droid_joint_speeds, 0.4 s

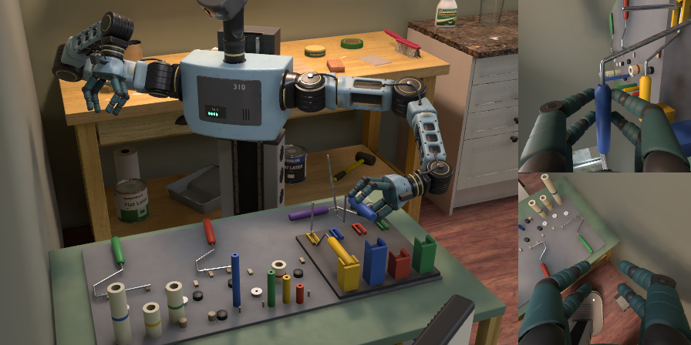R joints 123 75 -74 132 -79 103 -30, 382 -262 341, 53 -3 -85, -5 -100 0, 37, tips 19 -27 131, 19 27 131, -19 27 131, -19 -27 131. L joints 73 99 -93 86 3 68 64, 451 429 184, 56 -82 -15, 3 20 -98, 16, tips 19 14 130, 19 -18 130, -19 -18 130, -19 14 130. Torso joints 648. Base. Camera 1762 555 950, -85 -24 -46, -27 96 -1

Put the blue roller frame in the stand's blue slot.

[0.00, 0.00, 0.00, 0.00, 0.00, 0.00, 0.00, 0.67, 0.000, 0.000, 0.000, 0.000, 0.000, 0.000, 0.000, 0.000, 0.000, 0.000, 0.000, 0.000, -0.16, -0.24, -0.21, -0.33, 0.40, 0.25, -0.19, 0.99, 0.000, 0.005, 0.002, 0.000, -0.009, 0.006, 0.000, -0.006, 0.004, 0.000, 0.006, 0.004, 0.000, 0.000, 0.000, 0.000]
